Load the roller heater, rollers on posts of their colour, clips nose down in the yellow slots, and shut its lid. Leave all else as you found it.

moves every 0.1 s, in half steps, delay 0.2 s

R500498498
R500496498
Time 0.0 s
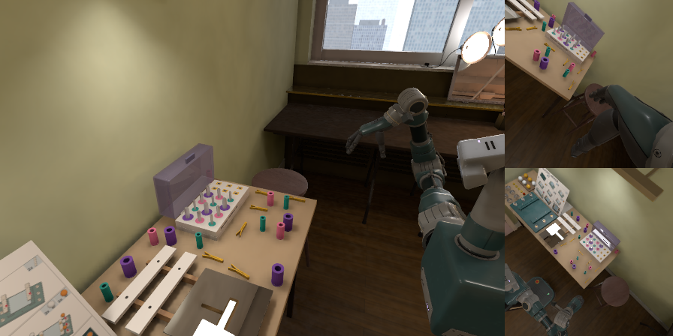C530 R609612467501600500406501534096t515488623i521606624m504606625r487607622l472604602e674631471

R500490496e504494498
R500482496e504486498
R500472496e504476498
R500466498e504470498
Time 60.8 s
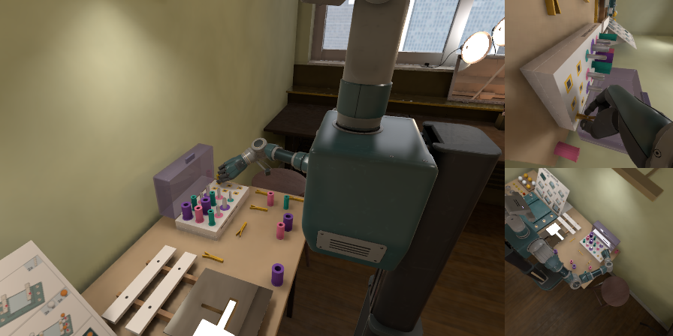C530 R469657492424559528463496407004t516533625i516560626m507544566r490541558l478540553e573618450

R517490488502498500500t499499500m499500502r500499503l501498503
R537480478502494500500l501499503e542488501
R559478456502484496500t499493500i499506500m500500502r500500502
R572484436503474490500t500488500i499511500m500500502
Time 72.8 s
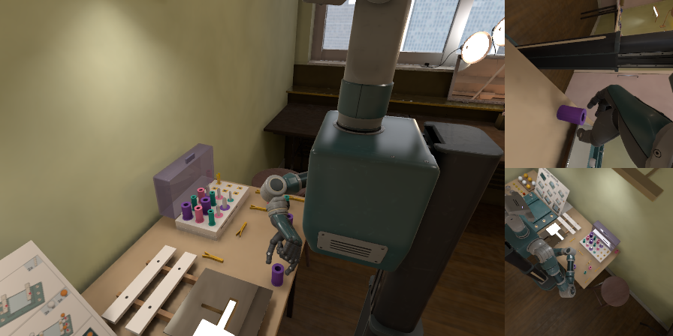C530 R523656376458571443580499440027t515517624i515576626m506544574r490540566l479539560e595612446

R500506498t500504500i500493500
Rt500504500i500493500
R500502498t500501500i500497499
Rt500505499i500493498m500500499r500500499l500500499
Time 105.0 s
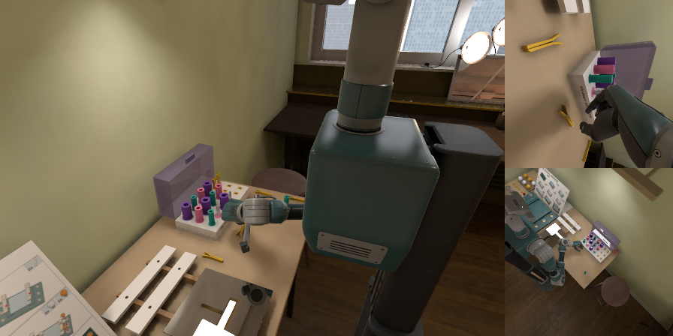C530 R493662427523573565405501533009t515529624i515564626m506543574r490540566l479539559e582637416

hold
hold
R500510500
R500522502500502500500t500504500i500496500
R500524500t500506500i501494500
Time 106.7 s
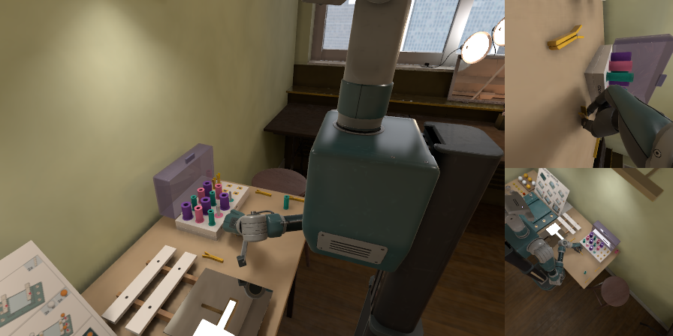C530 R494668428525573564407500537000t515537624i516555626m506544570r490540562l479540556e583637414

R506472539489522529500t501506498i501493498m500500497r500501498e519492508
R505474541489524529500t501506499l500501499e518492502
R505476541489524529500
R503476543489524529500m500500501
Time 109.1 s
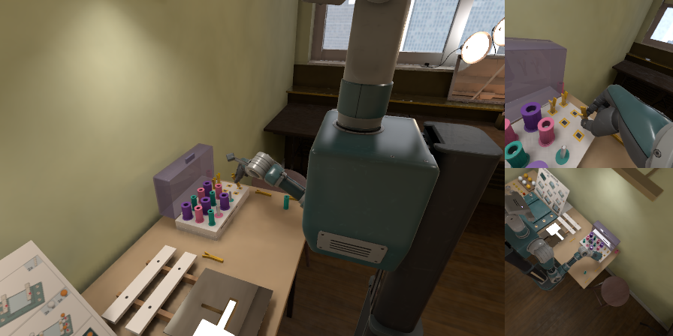C530 R487645478454586522507479598000t515536625i516555626m506544567r490541559l479541553e574641407

R478506534489522529500e467502504
R477512526489522529500e470502501
R482518516489520525500e485500504
R491520509492514519500e494500499
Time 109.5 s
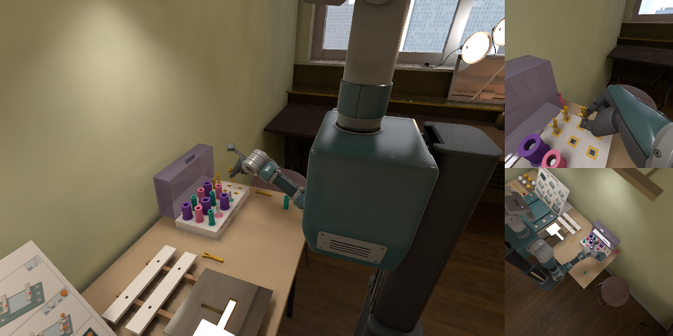C530 R482645486440577523526492596000t515536625i516555626m506544567r490541559l479541553e568641409

R498514504497508510500e496502496
R500506498
hold
R500498496500500500500
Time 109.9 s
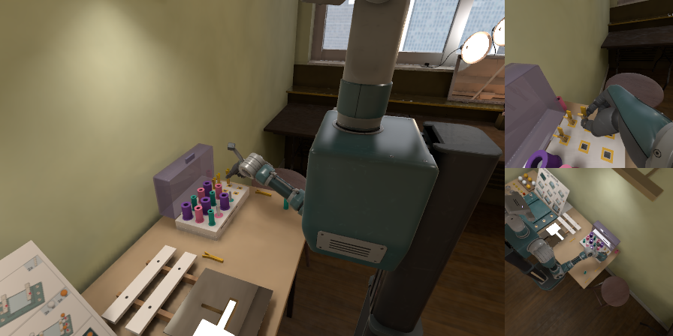C530 R479649488434571525535500594000t515536625i516555626m506544567r490541559l479541553e567641408

Rt502507497i501494498r500501501l500500501
R504500496498500502500
R506500497496502502500
R506502497e507498507
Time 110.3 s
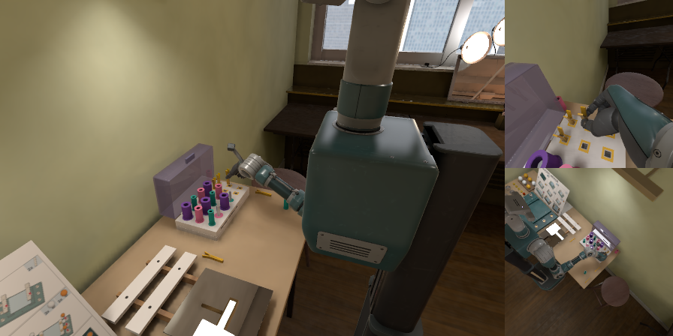C530 R479649488434571525535500594000t515537624i516556626m506544567r490542559l479541554e567641408

R504502496e511496513
R502506498e511496509
R502508498e506498503
R500512496e502500498
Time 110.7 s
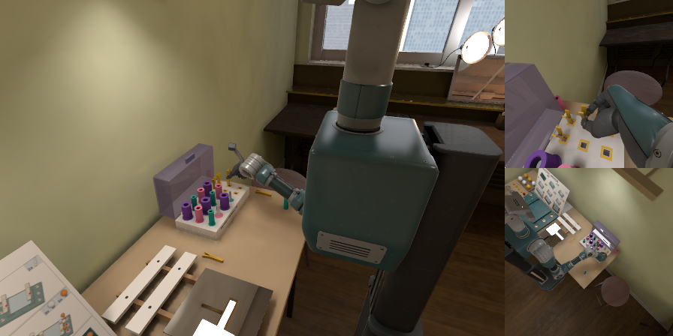C530 R480650488434571524536502593000t515537624i516556626m506544567r490542560l478541554e569641409

R500514496e502500498
hold
R500508498498500500500t500507498i501492497
R500506498t500508498i502490497m500500499r499500499l500500499
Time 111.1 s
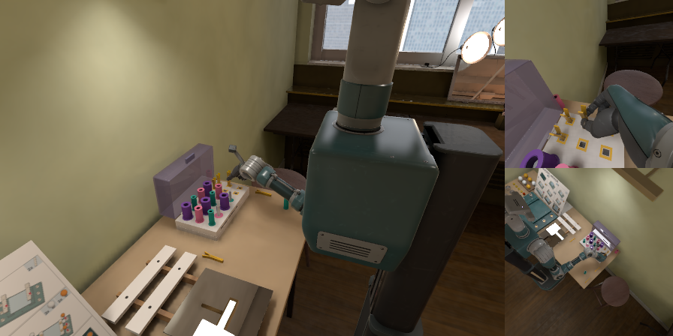C530 R480651488434571524536502593000t516537624i516556626m506544567r490542560l478541554e569641409

Rt500509498i502489497m500501498r499500498l500501498
R500504496t500511497i502488496m500500497r500501497
R500498496t500512497i502486495m500501497l500501498
R498490496t499511496r500501498
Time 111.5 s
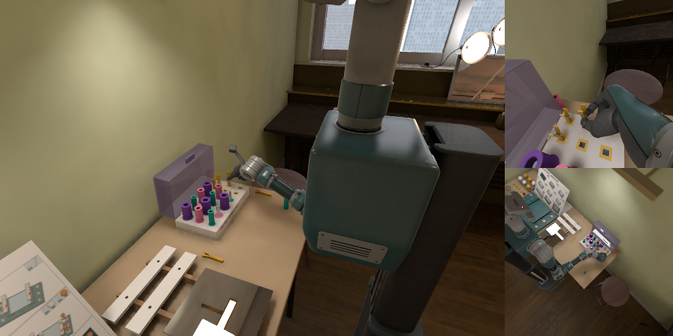C530 R480652488434571524536502593000t517538624i517556626m506545565r490542558l478541553e569641409

R498486498
R500484498t500510497i501488496
Rt501507498i500492497
Rt501506499i500493498m500499501r500499501l501499501
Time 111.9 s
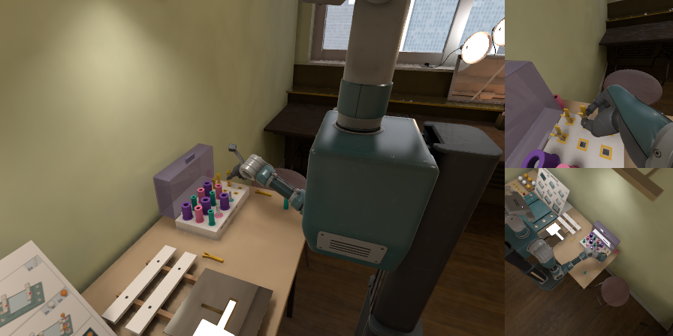C530 R480650488434571524536503593000t515537624i517555626m506545563r490543556l478542551e569641409

Rm500499502r500499502l501499502
Ri501493498m500499503r500499502
Rr500500502
R500500498504502502500
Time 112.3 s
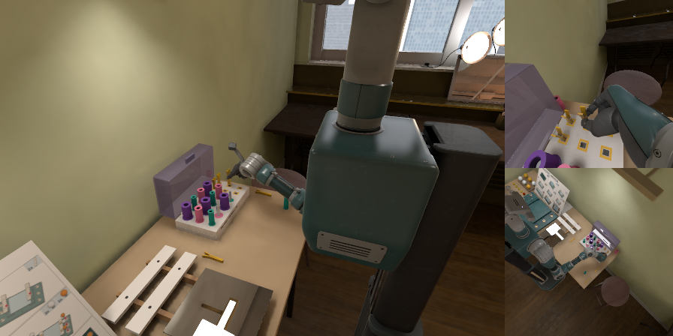C530 R480649488434571524536503593000t515537625i516556626m506544565r490542558l479541552e569641409

R500504500506502505500
R500508498506502505500
R500508498
R502512498
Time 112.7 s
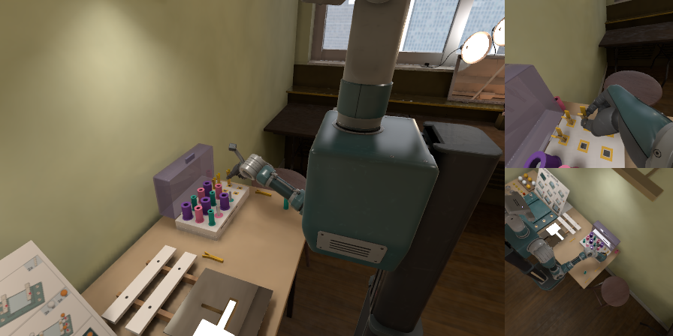C530 R480650488433569526537501593000t515537625i516556626m506544566r490542559l479541553e569641408

R502514500
R502510498
Rt500508497i501492497
Rt500507498i501493498
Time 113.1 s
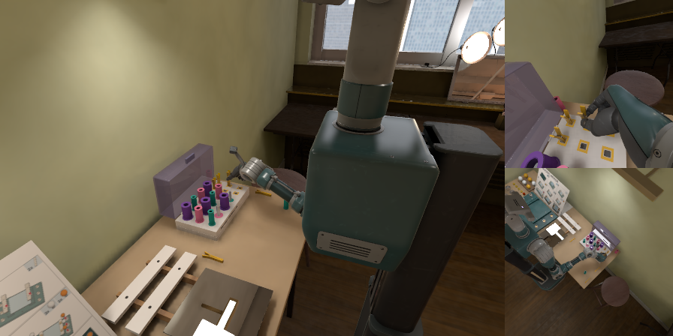C530 R480652488432569527537501593000t515536625i516556626m506544566r490542559l479541553e569641407

Rt500508497i501493497
R500502498t501510497i502491497m500500499r500500499
R500508498t501511496i502490496m500501498r500501498l500500499
R500514498t501512496i502488496l500501498
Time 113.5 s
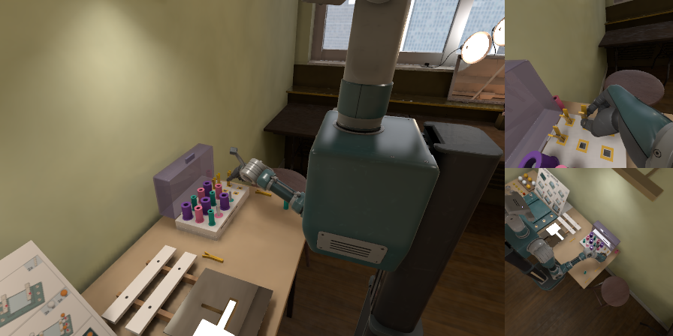C530 R480652488432569527537501593000t516537625i516555626m506544566r490542559l479541553e569641407

R500520498t500513496i502487496m500500498r500501498e509498507
R500524498t499509497i501490497m500500499e513496513
R500518500t500503499i500497499r500500501l500499501e509496511
R500508498t501499500i500500499m500500501e504498504
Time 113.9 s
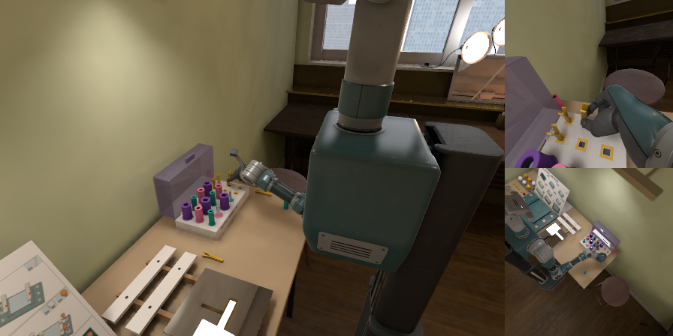C530 R480655488432569527537501593000t515537624i517555626m506545564r490543557l478542551e571641408

Rt501499500i500501500
Rt501498500i500502500
Rt500498500i500502500
Rt500495500i499506500m500500502r500499501l500500501
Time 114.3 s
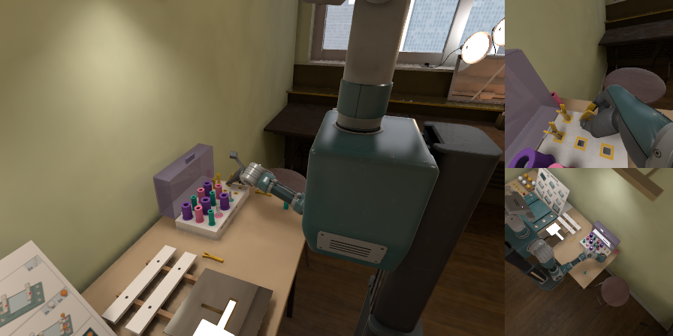C530 R480657488433569527537501593001t516535625i516557626m506545565r490543558l478541552e571641408

Rt499497500i499505500m500499505r500498503
Rm500500504r500500504l501498503
Rm500501504r499501504l501498504
Rm500500502r500500503
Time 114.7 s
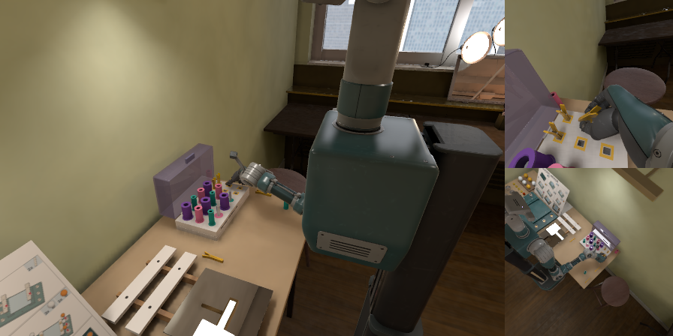C530 R480657488433569527537501593007t516531625i516562626m506544569r490541561l478540554e571641408

Rm500500502r500500502
Rm500500502l500500502
Rt499503500i500495500m500499503r500498503l500500503
Rt500506500i501493500
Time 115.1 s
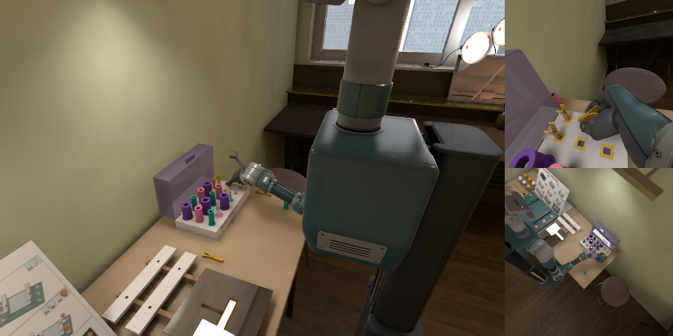C530 R480657488433569527537501593008t515531625i516563626m506545572r490542564l479539557e571641408

Rt500506500i501492500
Rt500506500i501492499
Rt500502499i500496498
Rt500506497i501492497m500500499r500500499l501501499
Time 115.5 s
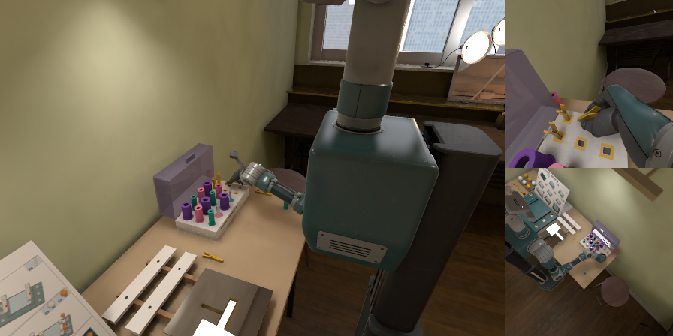C530 R480657488433569527537501593000t515535625i516556627m506543574r490540566l478539560e571641408

Rt501511496i502489496m500500497r500500497l501500497
Rt501513496i502488496l501500497
Rm500500497r500500497l501500497
R500496498500500498500m500500497r500500497l501500497
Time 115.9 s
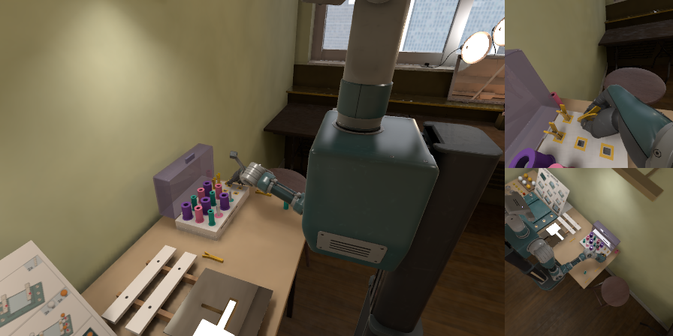C530 R480657488433569527537501593000t515536624i516555626m506544571r490540564l479539557e571641408

R500488496497502492500m500500497r500500497
R500478496492502483500m500500497r500500497l500500498
R500476496489504473500
R498478498486506466500m500500497r500501497l500501498
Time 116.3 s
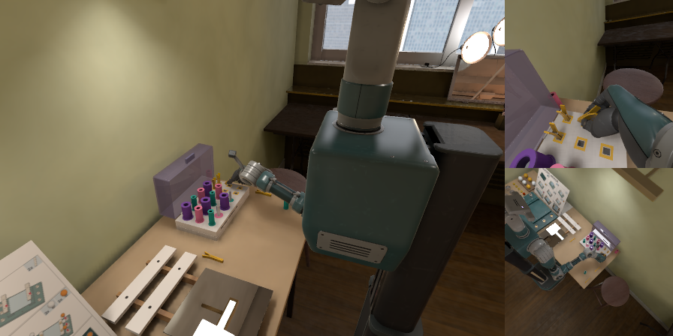C530 R480655488437573525538501592000t515536624i516555626m507544568r490540560l479539554e569641410

R496486498484506462500
R496490498484506462500t502512496m500500497l500501498e442484548
R496492500484506460500
R496494500484506462500m500501498r499501499l500501499
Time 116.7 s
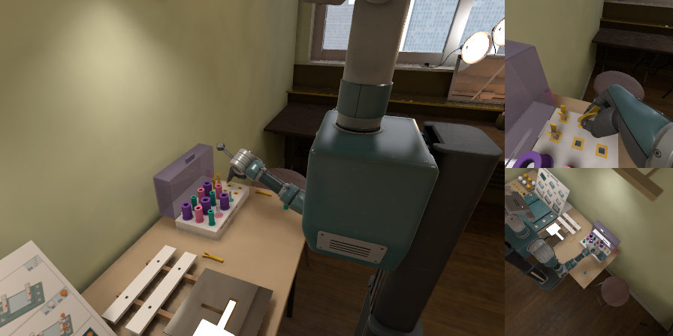C530 R480653488458589519542500591000t515536624i516555626m507544565r491540558l479540552e558639418

R496498500484504464500
R496500498486504466500
R498498500491504477500r500501499l500501499
hold
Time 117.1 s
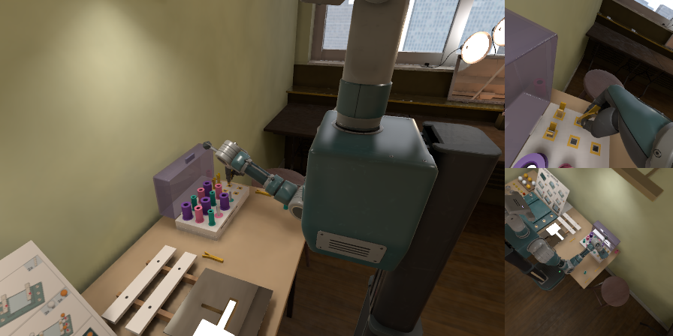C530 R480653488483598510544498590000t515537624i516555626m507545563r490541557l478541551e547635425

hold
hold
hold
R498504498500498500500
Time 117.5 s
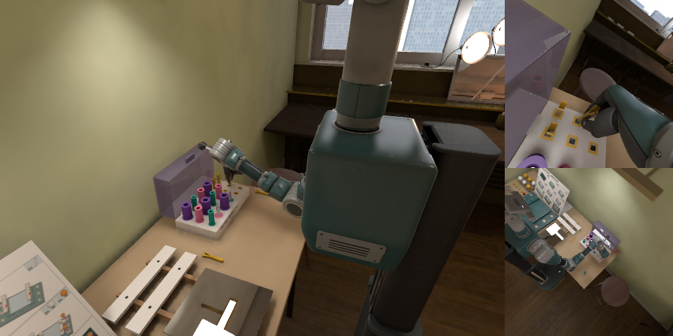C530 R480653488488599509545498589000t515537624i516555626m507545563r490542556l478542550e545634426

R498508498500496500500
R498508498500496500500
R500508498
R500510498
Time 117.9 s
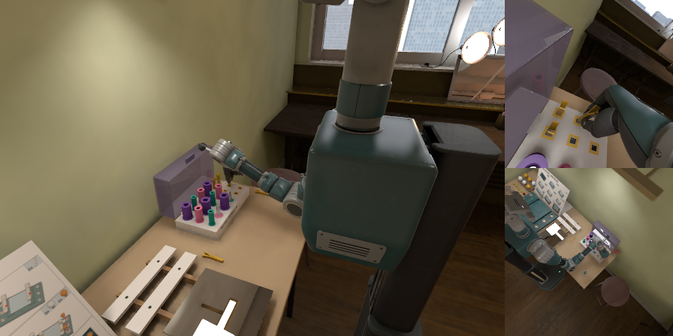C530 R480654488488599508543498590000t515537624i516555626m507545563r490542556l478542550e545634426

R500514498
hold
hold
hold
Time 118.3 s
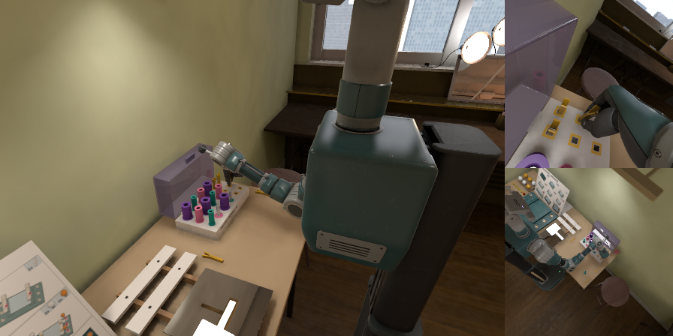C530 R480657488488599508543498590000t515537624i516555626m507545563r490542556l478542550e546634425

R500504498
R500510498t501509498i501491497r500501500
R500510498t500503499i500497499
Rt500499500i500501500r500499500
Rt500499500i500501500r500499500
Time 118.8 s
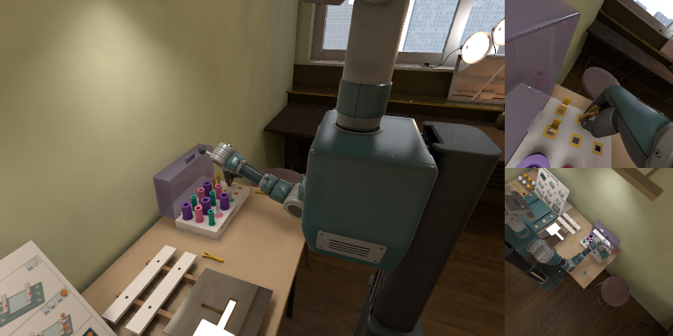C530 R480658488488599508543498590000t515536625i516555626m507545563r490542556l478542550e546635425

Rt500498500i500502500
Ri500502500
Rt500495500i499507500m500500502r500500501l500499501
Rt500495500r500499504l500499503
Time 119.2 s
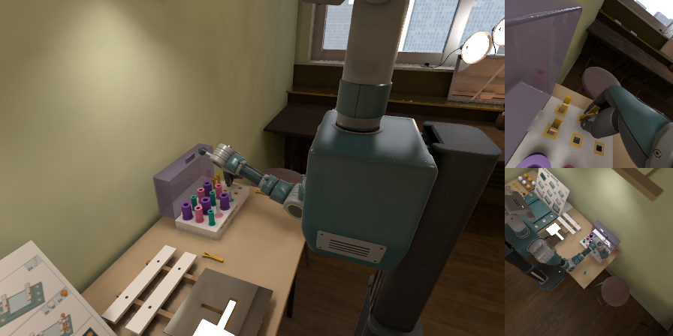C530 R479658488488599508543498590002t515534625i516557626m507545563r490542556l478542550e546635425

Rt500497500m500499507l501497504
R502500498m500499504r500499506l501498505
Ri500501499m500498505l500499503
Rm500499504r500500504l500500502
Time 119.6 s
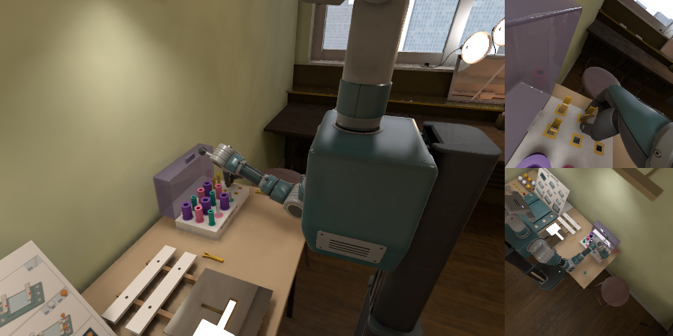C530 R479658488488599508543498590009t515530625i515564626m507544568r490540560l479539554e546635424

Rl500500502
R500498496m500500502r500500502
Rm499501502l501500502
Rr500500501
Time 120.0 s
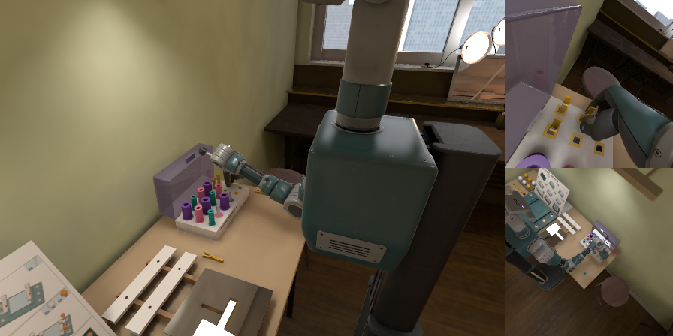C530 R480658488488599508543498590009t515530625i515564625m507543572r490540565l478539557e546635424

Rl500500501
Rl500500501
hold
R506494497
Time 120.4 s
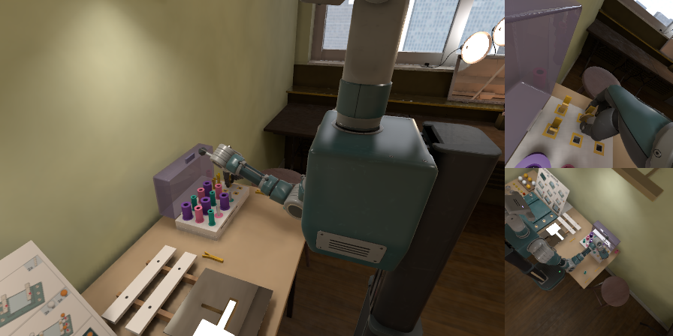C530 R480658488488599508543498590009t515530625i515564625m506543574r490540566l479539559e546635424

R523484491500498500500
R538474486500492500500t500496500i499504500
R542468487500478498500t500490500i499509500e557502512
R537462492502466496500i500509500
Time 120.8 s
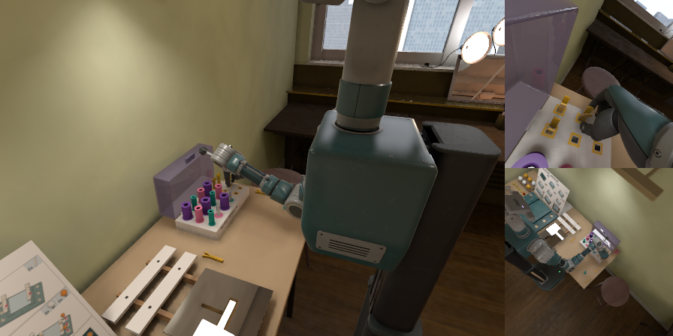C530 R482657487488599508542498591010t515529625i515565625m506543574r490540566l479539560e549635424

R530458499503462494500
R524456503500460496500
R517452508500460496500
R513452510500460496500
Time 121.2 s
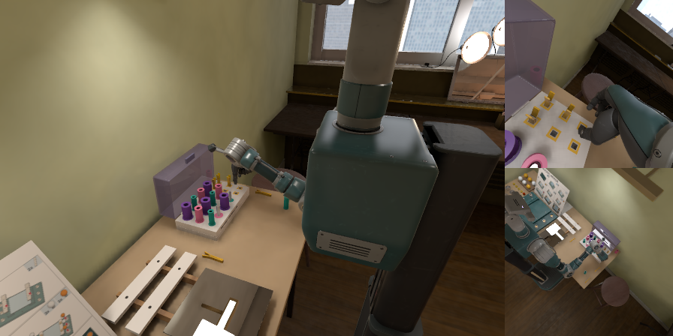C530 R489649487488599507521496598024t514520625i515574625m506544574r490540566l479539560e561634429

R508450515500460496500
R502452516500460496500
R494452519500460496500
R488456521500462496500e511468546
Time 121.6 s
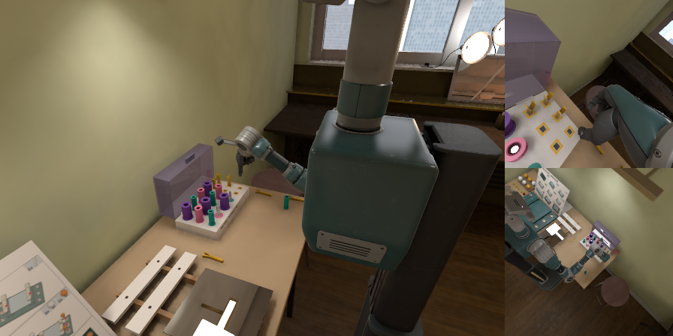C530 R492640489490599504492496600024t514520625i515574625m506544574r490540566l479539560e567630436

R479458524500462496500
R475464525500460496500
R469470527500460498500
R465476526502460498500
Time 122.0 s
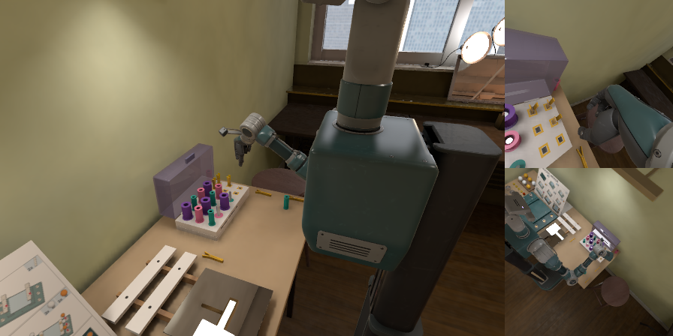C530 R488631494492600501465496594024t514520625i515574625m506544574r490540566l479539560e568623445

R461484526502462496500
R461490526500462496500
R459496524500462496500
R459502524500460498500
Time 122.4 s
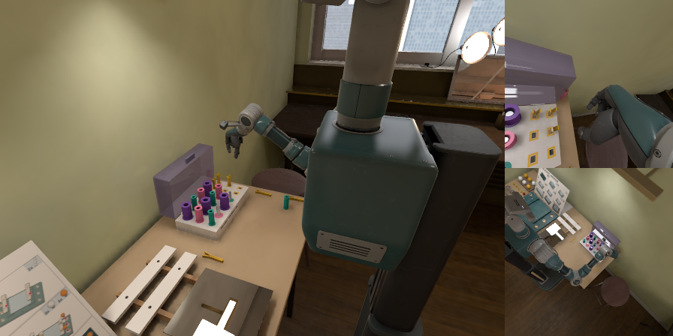C530 R481627500495600500440497580024t514520625i515574625m506544574r490540566l479539560e565617452

R457508521502460498500
R458512519502460498500
R460518518502460496500
R460524520500462496500
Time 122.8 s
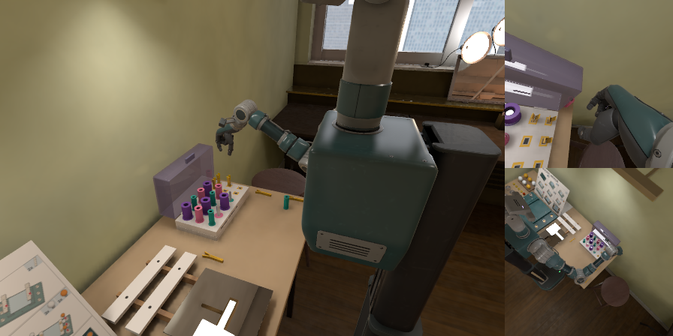C530 R472629505497600500420498560024t514520625i515574625m506544574r490540566l479539560e559612456

R453538521500468498500
R447554522500476498500
R445574520502486500500
R450584518
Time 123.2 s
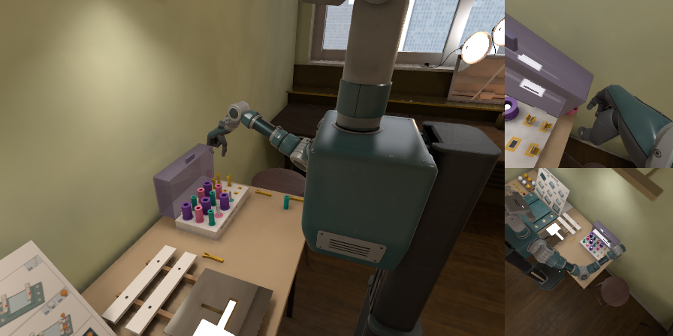C530 R463635510500600499408500539024t514520625i515574625m506544574r490540566l479539560e549608458

R464582512
R477564507
R492534501
R498510498
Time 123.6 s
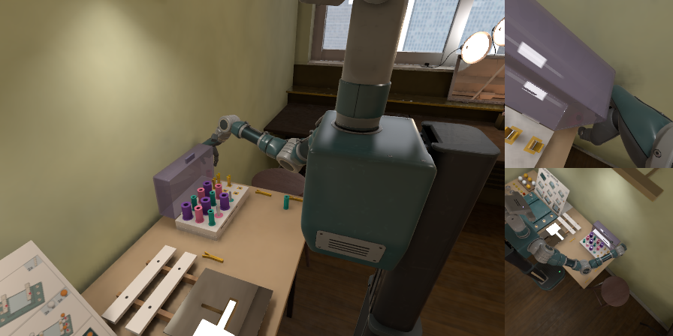C530 R453651514500600500406500535024t514520625i515574625m506544574r490540566l479539560e539608456

hold
hold
R500512496
R500526496t501504500i500498500
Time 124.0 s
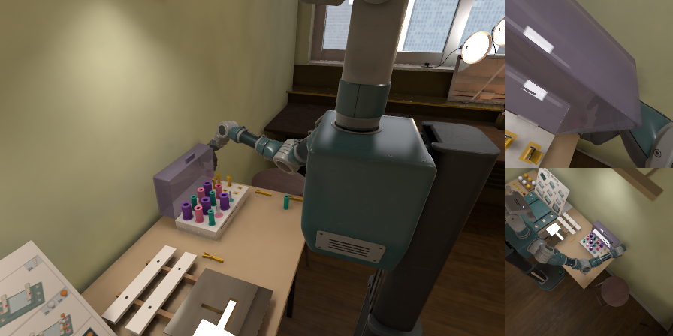C530 R452654514500600500406500535024t514520625i515574625m506544574r490540566l479539560e539609455

R502530496t501506500i500496500
R502520496t500506500
R500512496t500505500i500496500
R500504496t500505500i500496500
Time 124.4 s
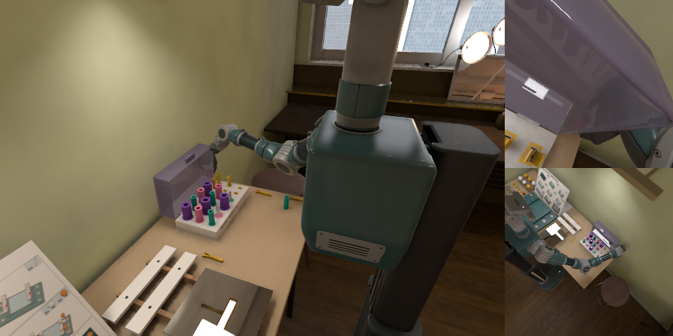C530 R452659514500600500406500535019t515524625i516572625m506544574r490540566l479539560e538610454

R500500496500500500500t500505500i499496500
Rt500505500i500496500
Rt500502499i500498499
Rt501505498i501494498m500500499r500500499l500500499
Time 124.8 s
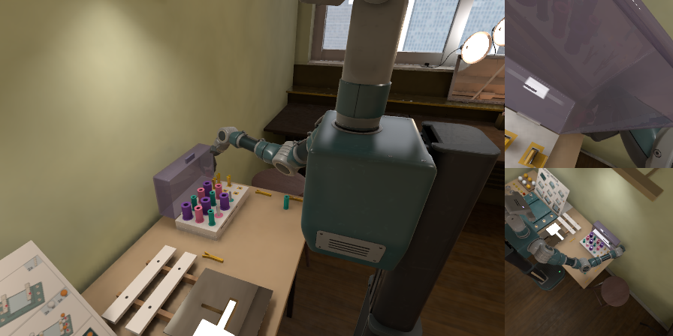C530 R452660514500600500406500535012t515529625i515569626m506543574r490540566l479539560e538610454

Rt501510497i501490498m501500497r500500497l501500497
Rt501511497i501489498
R502496496m500500497r500500497l501501497
Rt500511497m500500497r500500497l501500497
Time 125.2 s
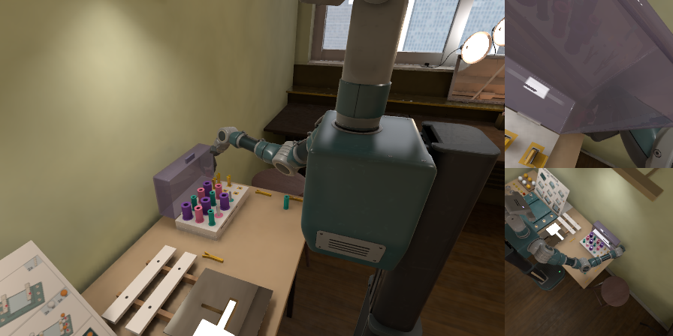C530 R452661514500600500406500535011t515530624i515567625m506544572r490540564l479539558e538610454

Rm500500497r500500497l500500498
Rm500500497r500500497l500500498
hold
Rt501511497m500500497r500501497l500501498
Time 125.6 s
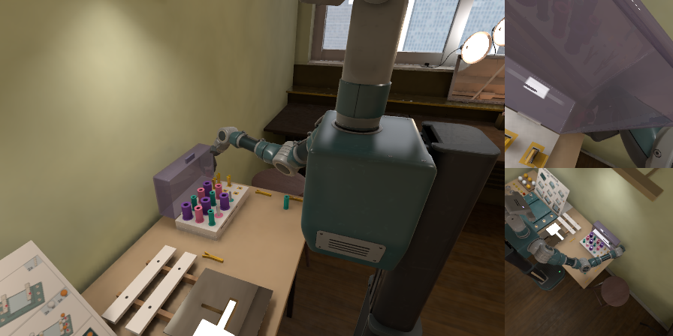C530 R452660514500600500406500535010t515530624i515567625m507544568r491540560l479539554e538610454

R504484496
R508458497500498500500m500500497l500501498
R521432496500494500500m500501498r499501499
R533412494500490500500
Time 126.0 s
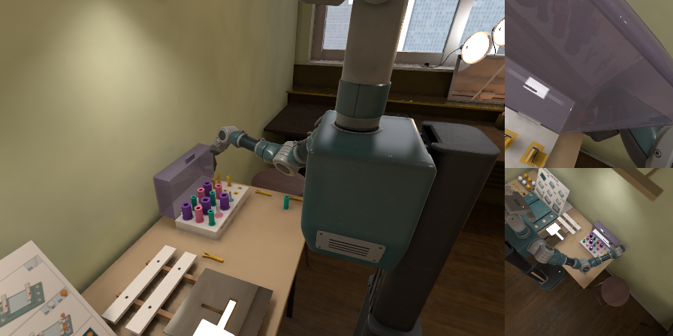C530 R453657514500600500406500535010t515530624i515567625m507544564r491541557l479540552e539610455

R555414490500488500500
R580434485502488500500m500501499r500501499l500501500
R594456472500488500500
R592464452500486500500
